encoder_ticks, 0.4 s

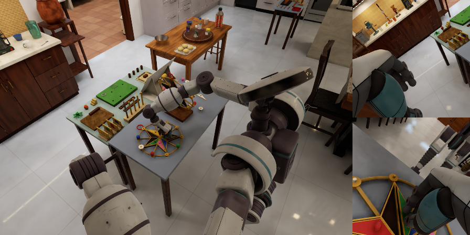R joints 92 14 -113 64 116 -92 -144, 648 -50 847, 0 2 -100, -99 -17 0, 1, tips 22 46 153, 34 67 155, 9 68 154. L joints 77 108 -46 118 96 -66 15, 464 583 1334, 4 0 -100, -100 0 -4, 50, tips 21 -23 153, 34 -93 155, 9 -93 155. Torso joints 548. Base. Camera -61 690 2085, 44 -54 -71, -79 -62 -2
3095,2213,763,2781,3373,1005,409,1,22,46,153,34,67,155,9,68,154,2925,3280,1520,3385,3145,1295,2220,50,21,-23,153,34,-93,155,9,-93,155,548,0,0,2048

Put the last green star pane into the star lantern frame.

3097,2226,755,2801,3374,1026,406,0,23,56,150,32,61,153,9,64,152,2925,3279,1521,3386,3144,1294,2221,51,21,-22,153,34,-93,155,9,-93,155,548,0,0,2048
